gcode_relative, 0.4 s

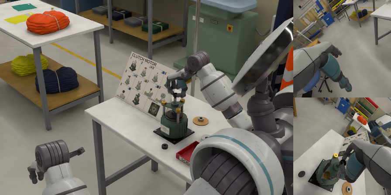R 790 -390 990, -1 0 -100, 100 0 -1, 10, tips 24 36 133, 26 78 136, 9 55 79. L 635 436 1001, 0 0 -100, -100 0 0, 119, tips 21 13 152, 30 -130 154, 6 -130 154. Base. Camera -319 856 1924, 63 -60 -49, -69 -73 0

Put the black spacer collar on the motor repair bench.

T1 G91 G1 X-0.2 Y0.7 Z9.2 A0.0 B0.0 C0.0 S0.0
